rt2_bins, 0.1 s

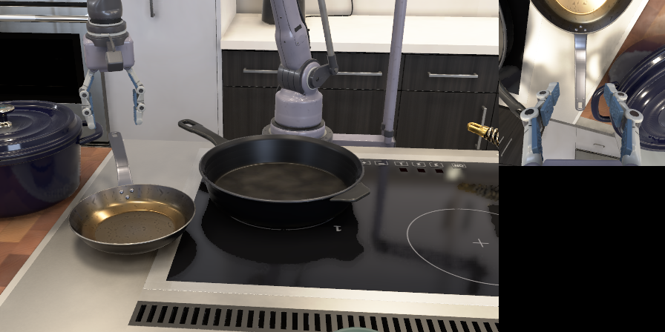R 363 -326 140, -6 -3 -100, 37 -93 0, 68. Camera 1307 -17 479, -91 -7 -41, -8 100 0

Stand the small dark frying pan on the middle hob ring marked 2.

0 128 128 128 128 128 128 92
